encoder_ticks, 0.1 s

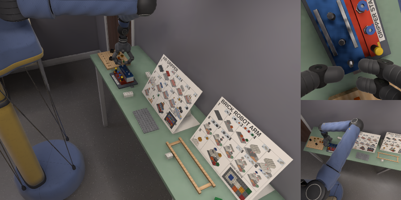R joints 90 35 -118 105 -63 -5 21, 686 -173 90, -4 3 -100, -74 67 5, 18, tips 0 -21 159, 15 20 161, -15 19 160. Torso joints 917. Base. Camera -207 -1364 1004, 54 54 -65, 73 -69 4
3074,2446,707,3245,1337,1996,2283,18,0,-21,159,15,20,161,-15,19,160,917,0,0,2048

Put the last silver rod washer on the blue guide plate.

3074,2446,707,3245,1337,1996,2283,20,0,-22,159,15,21,160,-15,21,160,917,0,0,2048
